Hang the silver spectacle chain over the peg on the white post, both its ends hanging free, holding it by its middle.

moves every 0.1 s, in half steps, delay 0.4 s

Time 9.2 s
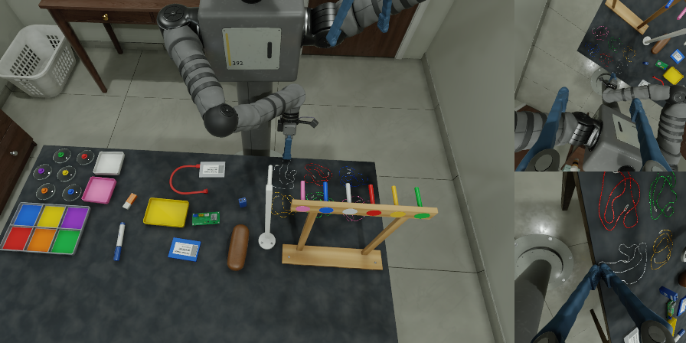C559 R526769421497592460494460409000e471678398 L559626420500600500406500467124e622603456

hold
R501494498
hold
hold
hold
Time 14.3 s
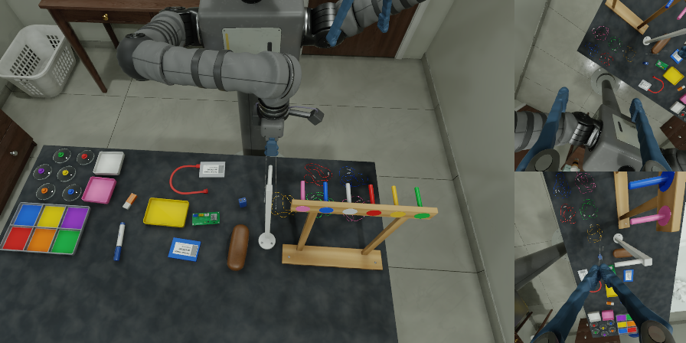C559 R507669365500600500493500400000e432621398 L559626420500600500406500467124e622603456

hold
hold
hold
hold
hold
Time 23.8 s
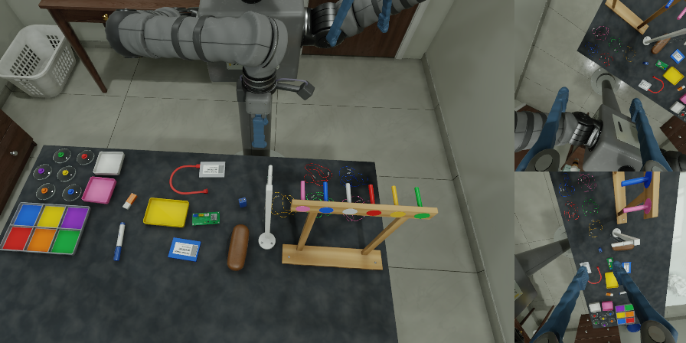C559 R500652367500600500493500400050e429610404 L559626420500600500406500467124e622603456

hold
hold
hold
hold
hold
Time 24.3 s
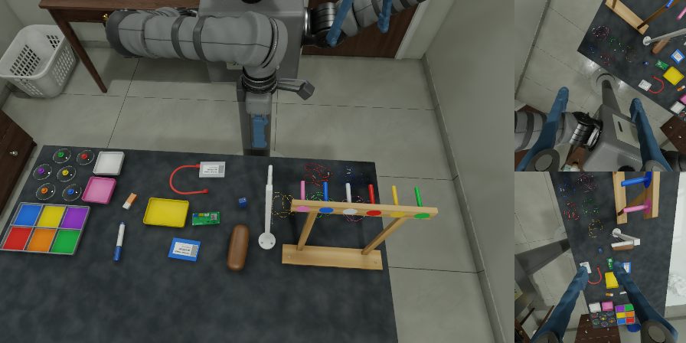C559 R500652367500600500493500400050e429610404 L559626420500600500406500467124e622603456

hold
hold
hold
hold
hold
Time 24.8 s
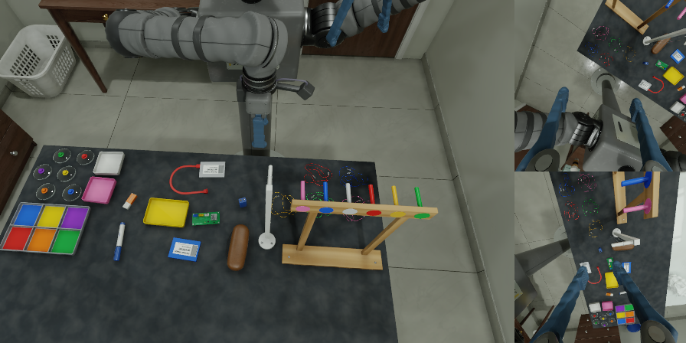C559 R500652367500600500493500400050e429610404 L559626420500600500406500467124e622603456

hold
hold
hold
hold
hold
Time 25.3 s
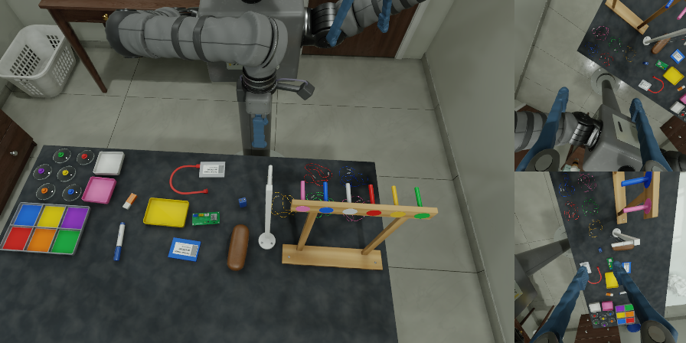C559 R500652367500600500493500400050e429610404 L559626420500600500406500467124e622603456

hold
hold
hold
hold
hold
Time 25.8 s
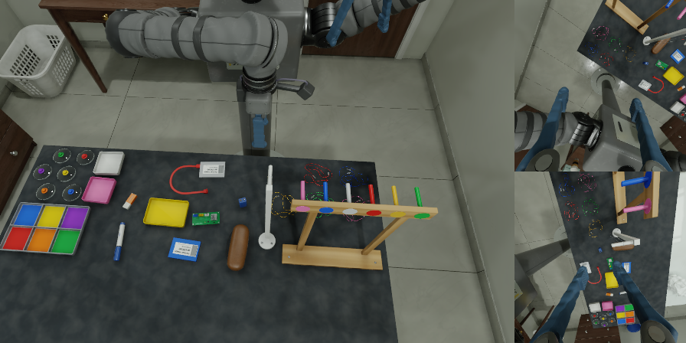C559 R500652367500600500493500400050e429610404 L559626420500600500406500467124e622603456

done
